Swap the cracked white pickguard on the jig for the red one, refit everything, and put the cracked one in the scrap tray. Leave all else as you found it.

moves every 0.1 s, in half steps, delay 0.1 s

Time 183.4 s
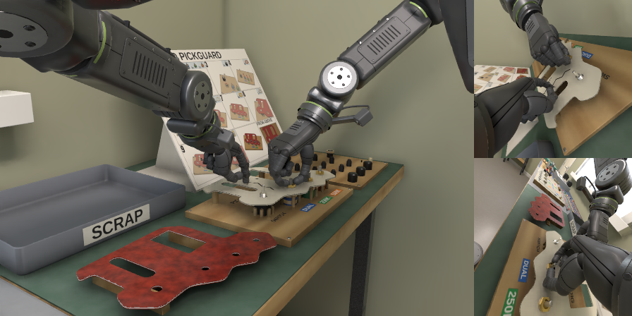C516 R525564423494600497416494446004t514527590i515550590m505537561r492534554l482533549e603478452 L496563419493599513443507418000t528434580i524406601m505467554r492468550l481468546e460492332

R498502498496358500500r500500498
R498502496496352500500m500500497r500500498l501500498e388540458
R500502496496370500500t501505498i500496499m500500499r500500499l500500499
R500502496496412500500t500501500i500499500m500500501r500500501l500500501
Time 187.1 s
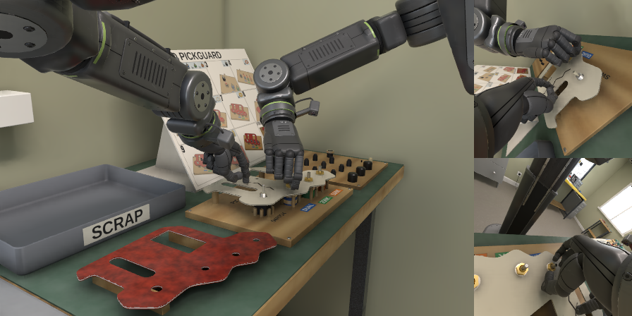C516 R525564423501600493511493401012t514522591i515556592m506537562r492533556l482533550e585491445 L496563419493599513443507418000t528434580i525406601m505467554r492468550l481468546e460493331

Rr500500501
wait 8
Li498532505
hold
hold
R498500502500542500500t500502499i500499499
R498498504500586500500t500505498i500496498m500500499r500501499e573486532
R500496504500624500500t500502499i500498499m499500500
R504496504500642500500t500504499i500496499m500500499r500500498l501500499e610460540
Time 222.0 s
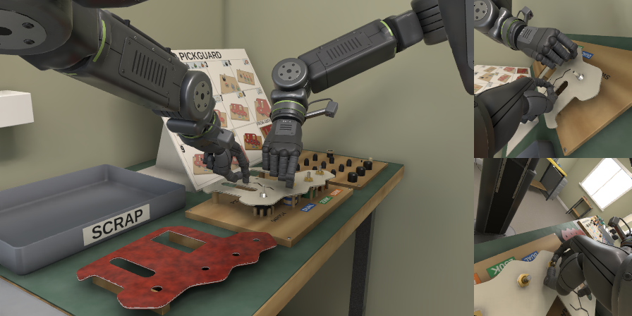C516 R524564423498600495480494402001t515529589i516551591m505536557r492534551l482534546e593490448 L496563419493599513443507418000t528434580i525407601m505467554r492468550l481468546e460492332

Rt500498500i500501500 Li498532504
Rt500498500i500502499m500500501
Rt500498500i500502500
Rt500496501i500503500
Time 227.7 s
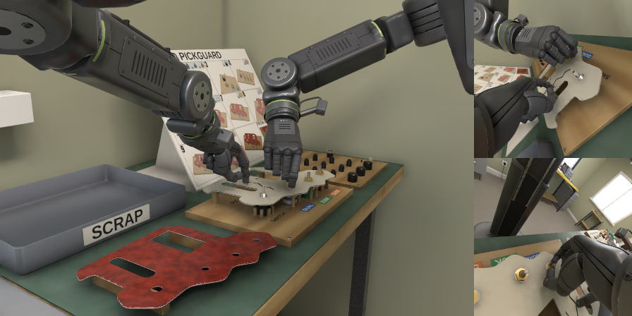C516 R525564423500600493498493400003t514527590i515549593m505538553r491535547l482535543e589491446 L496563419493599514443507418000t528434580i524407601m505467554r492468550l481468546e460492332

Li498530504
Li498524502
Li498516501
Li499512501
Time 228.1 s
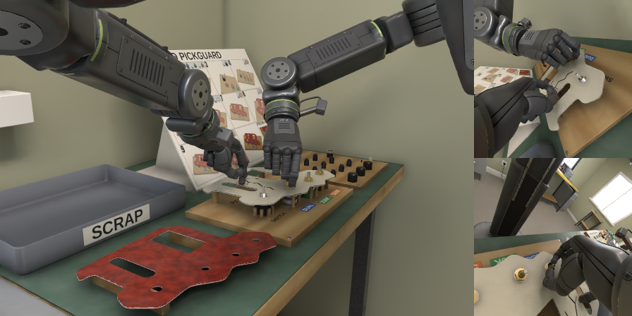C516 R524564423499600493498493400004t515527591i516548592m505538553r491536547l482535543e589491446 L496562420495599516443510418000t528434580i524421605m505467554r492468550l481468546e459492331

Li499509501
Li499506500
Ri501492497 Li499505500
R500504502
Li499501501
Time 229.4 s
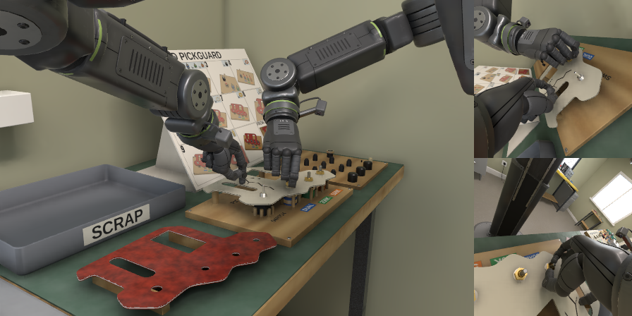C516 R524564423500600493498493400005t515525591i516549591m505538553r491536547l482535542e589491446 L496563419494599515443509418000t528434580i523414604m505467554r492468550l481468546e460492331

Rt500495500i500505500 Li501498499
Rt499496500i499507501m500499504r500498502l500499501
Rt499499500m500498506r500498505l500498505 Li501498499
Ri499502500m500499506r500499504l500499503
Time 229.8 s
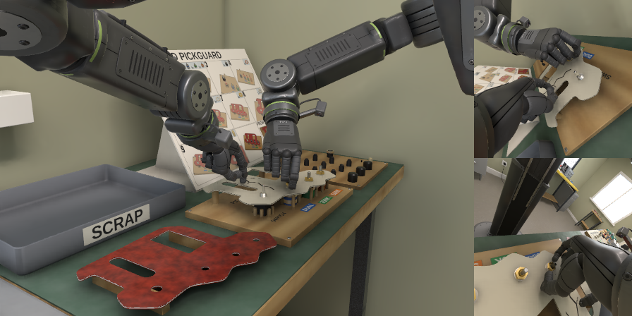C516 R524564423500600493498493400013t515521591i515556592m505537555r491534548l482535543e589492446 L496563419494599514443508418000t528434580i523411603m505467554r492468550l481468546e460492331

Rm500500505r500500506l501499505
Li501499500
Rm500500502l501499503
Rr500500502 Li501499500
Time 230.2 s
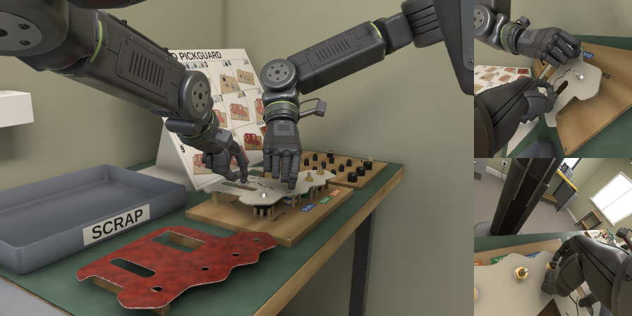C516 R524564423500600493498493400012t514522591i515557591m505537561r491534554l482533549e589491446 L495563419494599514443508418000t528434580i524409602m505467554r492468550l481468546e460492331

Rm500500501r500500501l500500501 Li502498500
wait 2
Li501498499
Li501499499
hold
R504498498 Li501498499
Li501500499
hold
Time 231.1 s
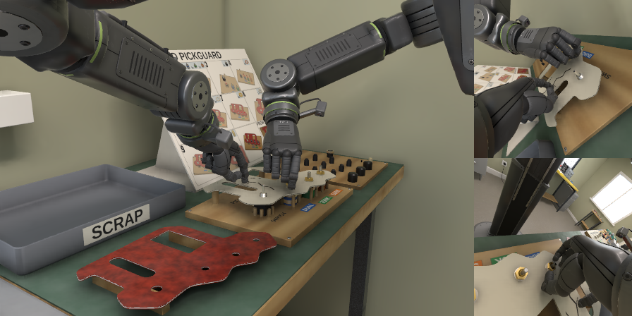C516 R525564423500600493498493400012t514522591i515557591m505536562r492534555l482533550e589491446 L495563419493599514443508418000t528434580i524407602m505467554r492468550l481468546e460492331

hold
hold
R502498498500538500500t500501500 Li500499500
R502498500500578500500t500504499i500497499m500500499r500500499l500500499e564488525
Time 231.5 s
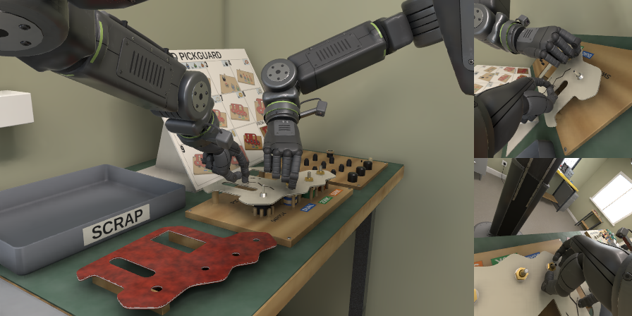C516 R525564423500600493498493400012t514522591i515557591m505536562r492534555l482533550e589491447 L496563419493599514443508418000t528434580i525407601m505467554r492468550l481468546e460492331

R504496502500610500500t500502500i500498500m500500501r500499500l501500500
R508496503500626502500t500503499i500497499m500500499r500500499 Li500501501
R508498503500630502500t501505498i501495498m500500498r500500498l500500498e568436525
R504498502500626504500t501506498i501495498m500500497l500500498 Li500502501
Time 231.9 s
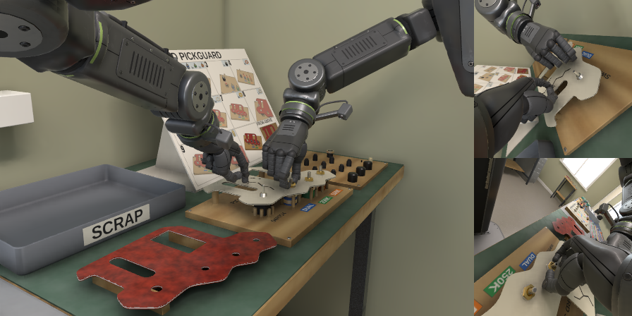C516 R525564424497600496446495416007t514525590i515554591m505536562r492534555l483533550e600489451 L496563419493599514443508418000t528434580i524407601m505467554r492468550l481468546e460492331

R504496502498592504500t501507497i501494498m500500497r500500497
R502494500498546504500i501494498m500500497l501501498
R500494496498482502500t501506498i501493498r500500498e518538500 Li501501501
R501494494498426500500i501495498m500500497r500500498l501500498e517586496
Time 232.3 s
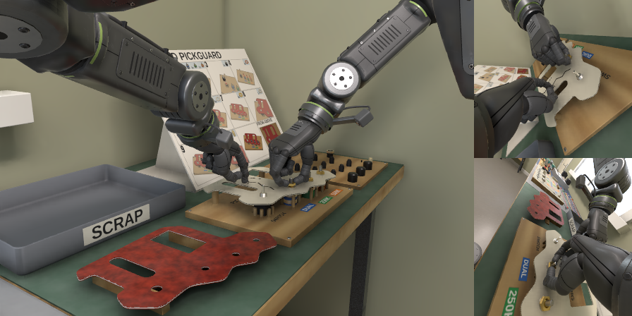C516 R525564424494600498415494448002t515529589i515551590m505536558r492534552l482533547e602475452 L496563419493599514443508418000t528434580i524407602m505467554r492468550l481468546e459493331

R503496494498386500500t500503499i500497499r500500498l500500498
R500500496496364500500t500504499m500500497r500500498
R500500496496354502500t500505498i501495498r500500498l500500498e399554463 Li501502500
R500500496496356500500t500504498i501495498l500500499
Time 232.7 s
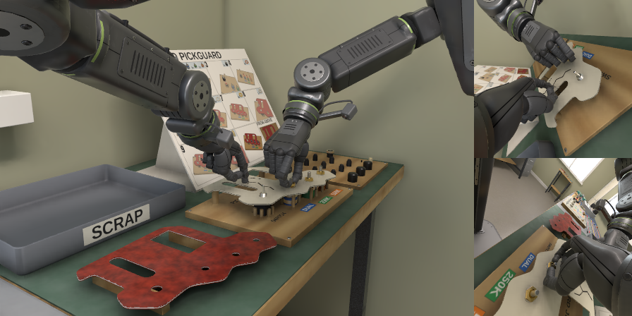C516 R525564424498600496455495411003t515528590i515551590m505537555r492534549l482533545e602488451 L496563419493599514443508418000t528434580i524408602m505467554r492468550l481468546e460492331

R502498496496390500500t500502499i500498499m500500501r500501500e397510461 Li501501500
R502498496498440500500t500499500i500501500r500500501l500500501
R502498498500510500500t500499500i500502500
R500498500500572500500t500498500i499502500e556488524
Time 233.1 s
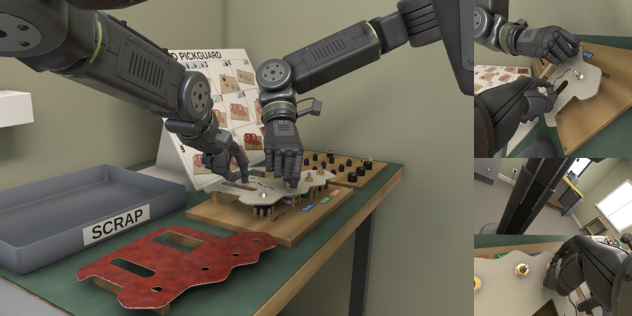C516 R525564423500600493507493400003t515528589i515551590m505536555r492534549l482533544e587491446 L495563419494599514443508418000t528434580i525407602m505467554r492468550l481468546e460492331

R502496500500616500500
R506494501500638500500i500501500
R506496501500644502500e589442531 Li500502501
R504498502500642504500t500500501i500500501m500500506r500500505l500499504
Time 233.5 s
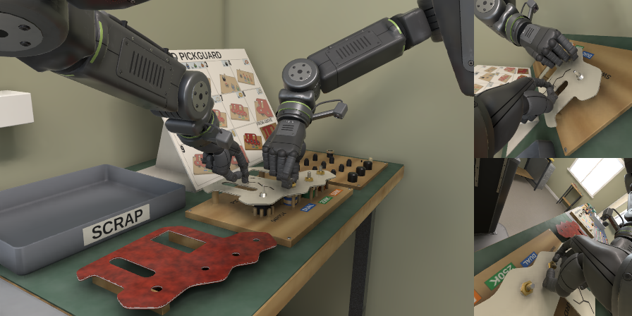C516 R525564424498600496454495411006t514526589i515554590m505537555r492534550l482533545e597489450 L496563419493599514443508418000t528434580i525408602m505467554r492468550l481468546e460492331

R504498502497610506500m500500507r500500506l500499505
Rt500503500i500498500m500500505r500500504 Li500501500
R502494496496500502500t501507497i501494497m500500499r500501499l501501499e510508501
R501494494498436500500t501509496i501492496r500500497e516574498
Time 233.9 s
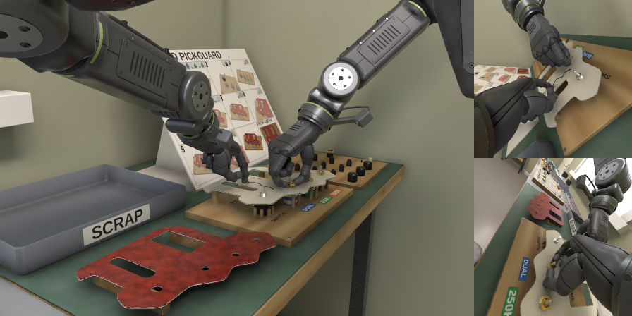C516 R525564424494600497415494449005t515527590i515553591m505536561r492533555l482532550e602475452 L496563419493599514443508418000t528434580i524407602m505467554r492468550l481468546e459493331

R501496494500390500500m500500497
R500496496498364502500m500500497r500500498l500500498
R500498496496356502500i501493498r500500498e411562467
R500498496496354500500t500506498i501494498m500500498e380532455
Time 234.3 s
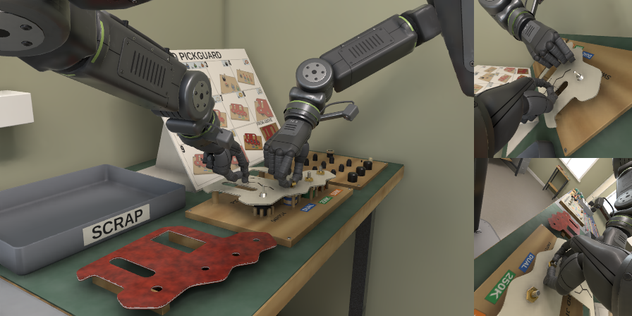C516 R525564424497600496444495417002t515530589i515551590m505536558r492534552l482533547e602486451 L496563419493599514443508418000t528434580i524408602m505467554r492468550l481468546e460492331

R501498494496384500500t500503499i500497499m500500501
R500496496498426500500t500499500i500500499r500500501l500500501
R502498498i500501499
Rt500498500i500502499
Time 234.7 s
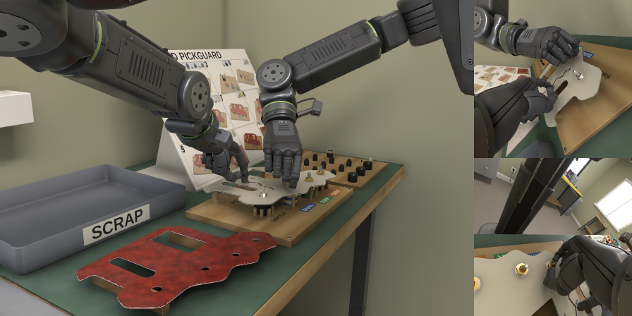C516 R525564423500600493508493401003t515528590i515552591m505536558r492533551l482533546e587491446 L495563419494599514443508418000t528434580i524407602m505467554r492468550l481468546e460492331

Rt500498501i500502500
Rt500497501i500502500 Li501502501
Rt500498500m500500501r500500501
Rt500497500i500502501m500500503r500500502l500500501
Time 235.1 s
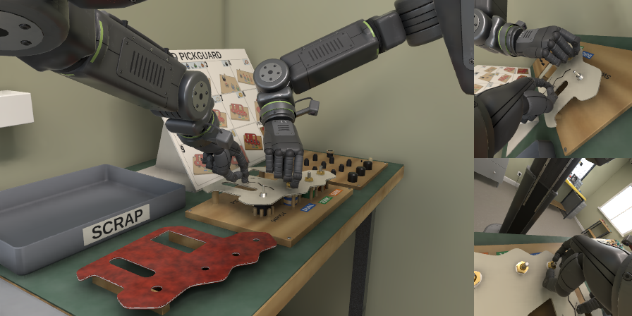C516 R525564423500600493512493401006t515526590i515554590m505536558r492534552l482533547e585491445 L496563419493599514443508418000t528434580i524407602m505467554r492468550l481468546e460492331

Rm500500503
Rt500498500m500500503r500500502l500500501 L502494498i500503501
Rt500498500l500500501 L504486498
Ri499501500r500500502l500500501 L504476498
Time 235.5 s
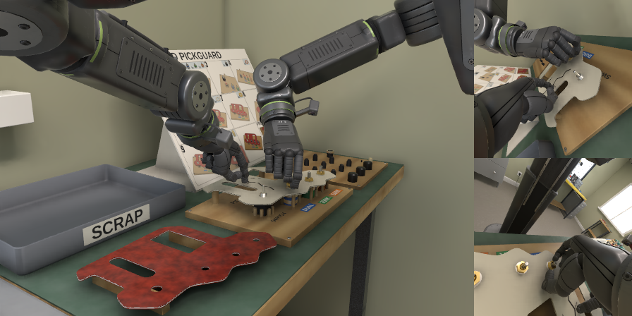C516 R525564423500600493512493401010t514523590i515556591m505536561r492533554l482533548e585491445 L496563419493599514443508418000t528434580i524408602m505467554r492468550l481468546e460492331

Rl501500502 L504468500
L502472500i500499499
Li500498499
L502490498
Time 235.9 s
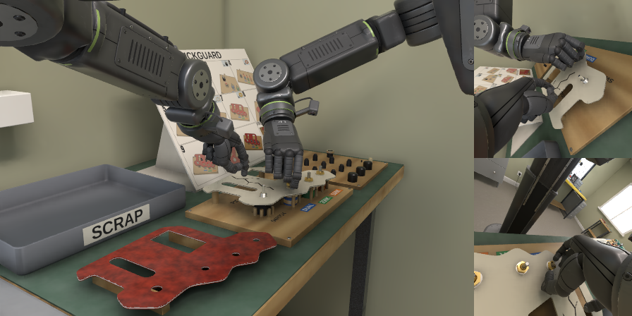C516 R525564423500600493511493401012t514522590i514557591m505536562r492533556l483533550e585491445 L496559419493599514443507418000t528434580i524410602m505467554r492468550l481468546e459490331

hold
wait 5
L504500500
hold
hold
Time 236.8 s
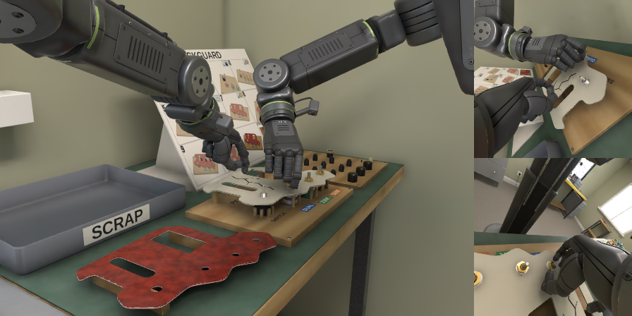C516 R525564423501600493511493401012t514522590i514557591m505536562r492533556l483533550e585491445 L496558419493599513443507418000t528434580i524408602m505467554r492468550l481468546e459490331

L504498498
hold
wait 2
L502508498493500505500
L502516498489500509500
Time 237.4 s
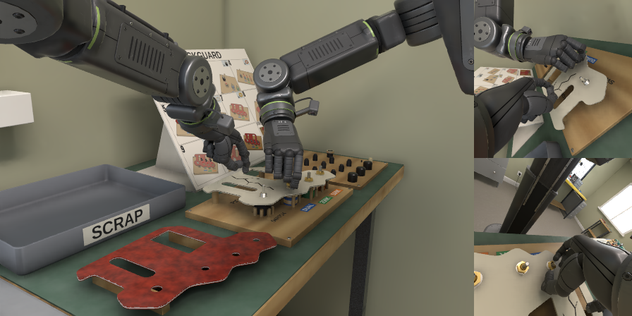C516 R525564423500600493511493401012t514522590i514557591m505536562r492533556l483533550e585491445 L496558419493599514443507418000t528434580i524408602m505467554r492468550l481468546e459490331

L500524498489500509500
L500528496
L501528494
L501528494
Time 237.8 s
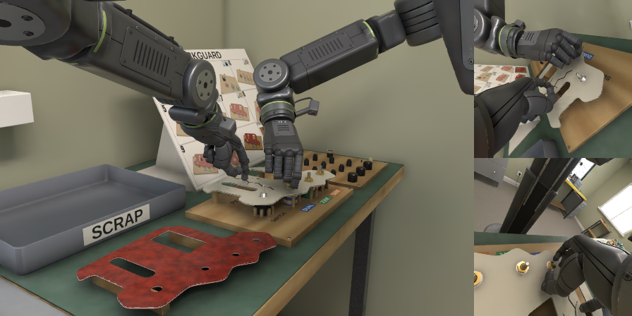C516 R525564423500600493511493401012t514522590i514557591m505536562r492533556l483533550e585491445 L496562419489599509443501418000t528434580i524408602m505467554r492468550l481468546e460491333

L499530492
L498532496i501501501
L500530498496500504500i501504502
L500526500i502508504
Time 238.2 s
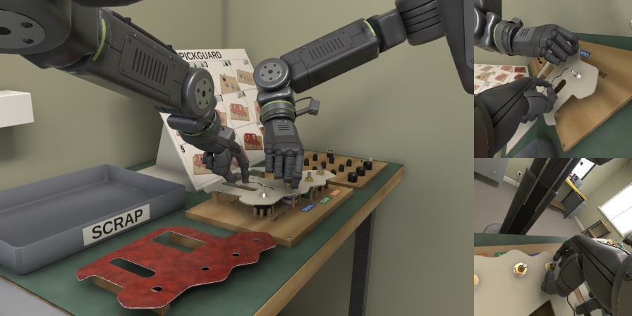C516 R525564423500600494512494401012t514522590i514557591m505536562r492533556l483533550e585491445 L495563418490599510443503418000t528434580i523403600m505467554r492468550l481468546e460492332

hold
hold
L502520500i502512506
Li503513506
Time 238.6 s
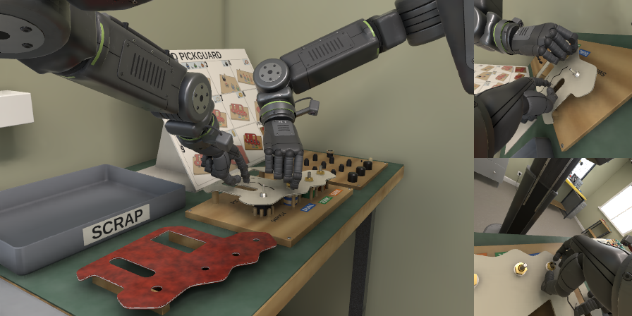C516 R525564423501600493512493401012t514522590i514557591m505536562r492533556l483533550e585491445 L495564418492599512443505418000t528434580i523398598m505467554r492468550l481468546e460493332

Li503514506
R502500500500504500500 Li503515506
R504500500500508500500t500502500i500498500 Li503515506
Rt500504500i500496500 Li503516506
R504500500t500504500i500496500 Li503519507
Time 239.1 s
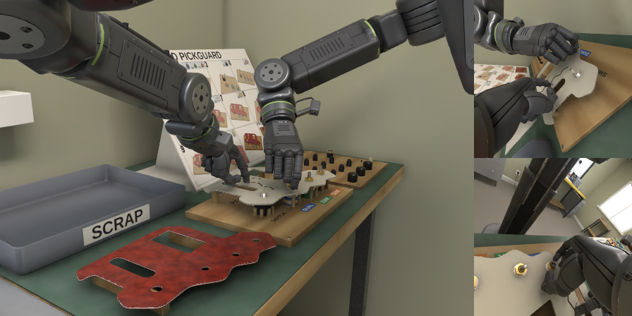C516 R525564423500600494509494401011t515523590i514556591m505536562r492533556l483533550e585491445 L495564418492599512443506418000t528434580i524399598m505467554r492468550l481468546e460493332

Rt500503500i500495500 Li503520507
Rt500502500i500495500 Li502522507
Rt500497500i501495500 Li502523507
Ri501495500 Li502524507
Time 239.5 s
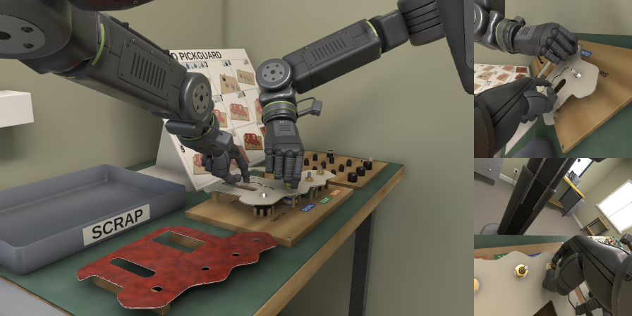C516 R525564423500600494508494401005t514526590i515551591m505536562r492533556l483533550e586491445 L495564418492599513443506418000t528434580i524400598m505467554r492468550l481468546e460493332

Rt500501499i500499499 Li501526507
Rt500505499i500498498m500500499r500501498l500500499 Li501527507
Rt501507498i501496497m500500497r500500497l500500498 Li501528507
Ri501495497 Li501529507
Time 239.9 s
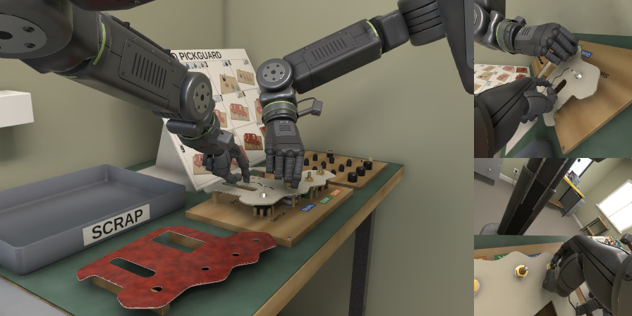C516 R525564423500600494508494401004t514525590i515549591m505536561r492534555l483533549e586491445 L496564419492599513444506418000t528434580i524402599m505467554r492468550l481468546e460493332

Rt501506498i501494498m500500497r499500498l500500498 Li501529507
Rm500500497r500500498l500500498 Li501530507
Rt500506498r500500498 Li500531506
Rt500507498i501493497m500500497r500500498l500500498 Li500532506
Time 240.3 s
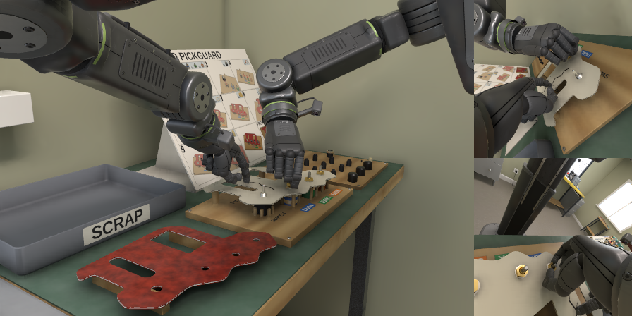C516 R525564423500600494508494401003t515526590i515548591m506536557r492534552l482533547e586491445 L496564419492599513444506418000t528434580i525402599m505467554r492468550l481468546e460493332

Rr500500498 Li500533506
Li500533506
Rm500501498r500501498l500501498 Li500533506
Li500534506
R498500500 Li499535506
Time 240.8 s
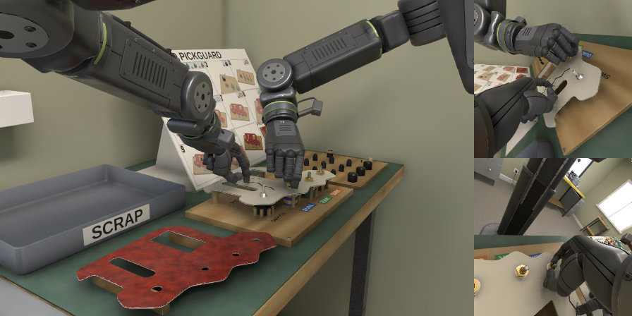C516 R525564423500600494508494401003t514526590i515548592m506536555r492533550l482533545e586491445 L496564419493599513444506418000t528434580i524403600m505467554r492468550l481468546e460493332

hold
R496502500t501507497m500501499r499501499l500501499 Li500533506
hold
hold
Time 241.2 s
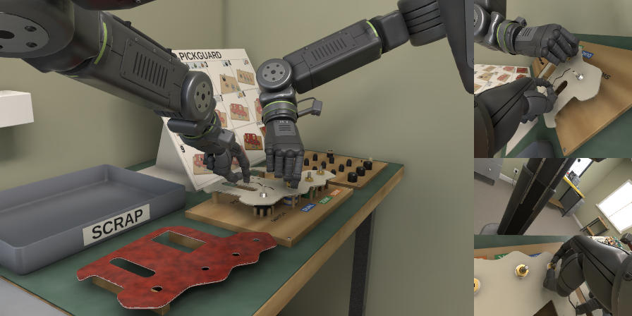C516 R525564423500600494508494401004t514526590i515548592m506538553r492535548l482535543e586491445 L496564419493599513444506418000t528434580i525404600m505467554r492468550l481468546e460493332

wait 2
R500500500
R500498500 Li499533505
hold
R500496502
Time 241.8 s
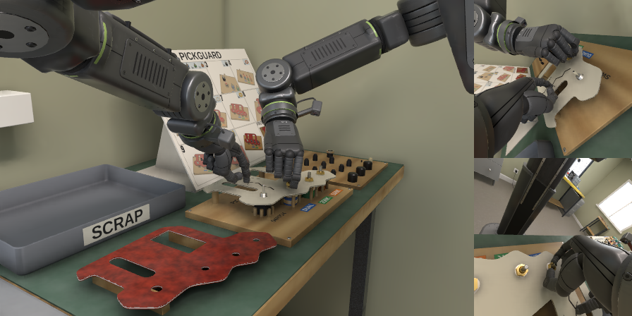C516 R525564423500600494508494401004t514527590i515548592m506538553r491535547l482535543e586491445 L496564419493599513444506418000t528434580i525404600m505467554r492468550l481468546e460493332

R500494502
hold
R498494500
hold
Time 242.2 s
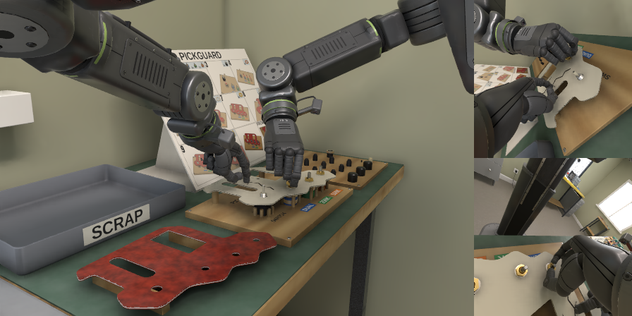C516 R525564423500600494508494401004t514527590i515548592m506538553r491535547l482535543e586491445 L496564419493599513444506418000t528434580i525404600m505467554r492468550l481468546e460493332

R498494500
hold
R500494500
hold
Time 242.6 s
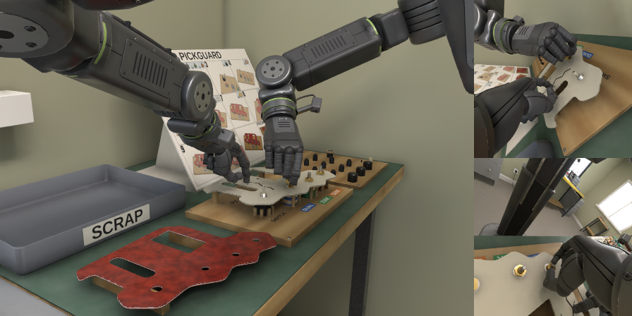C516 R525563423500600494508494401004t514527590i515548592m506538553r491535547l482535543e586490446 L496564419493599513444507418000t528434580i525405600m505467554r492468550l481468546e460493332

R500494500
hold
hold
hold
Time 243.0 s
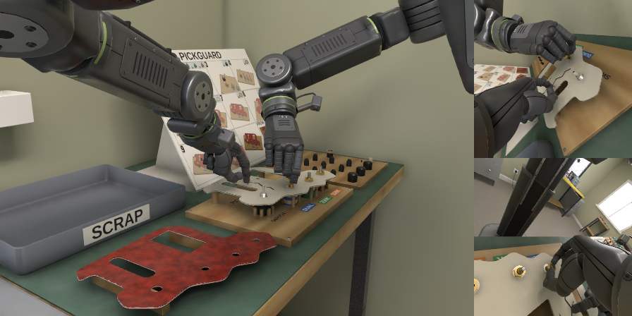C516 R525562423500600494508494401004t514527590i515548592m506538553r491535547l482535543e586490446 L496564419493599513444507418000t528434580i525405600m505467554r492468550l481468546e460493332

hold
R500498500
R500494500t501505498i501495497r500501499
R500490500 Li500532506
R500484500
R500480500t501506497i501495498e500484504
